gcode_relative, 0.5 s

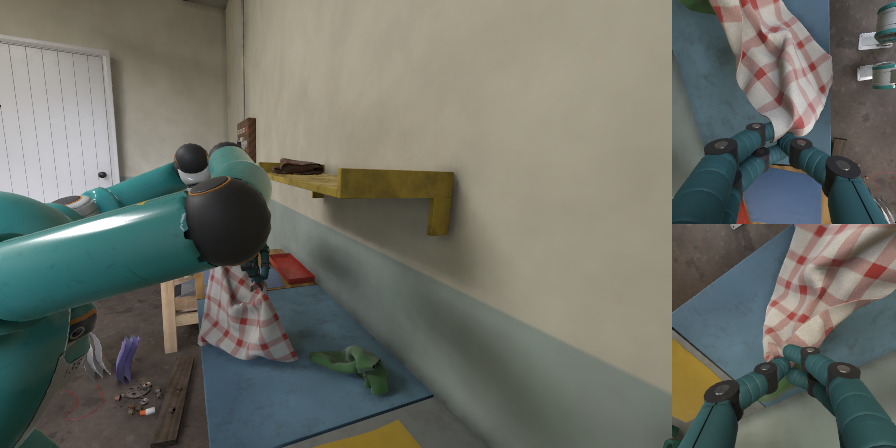R 465 -85 194, 22 -4 -97, 47 88 7, 0, tips 0 -2 144, 12 7 149, -12 10 144. L 412 107 195, 24 -1 -97, -96 17 -24, 0, tips 0 2 145, 12 -8 148, -12 -3 146. Base. Camera 335 -725 427, 42 89 -18, 91 -42 4

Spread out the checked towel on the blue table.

T1 G91 G1 X-31.7 Y38.3 Z49.8 A-10.3 B1.8 C41.9 S0.0
T2 G91 G1 X0.7 Y83.6 Z50.1 A2.8 B-2.2 C-10.1 S0.0
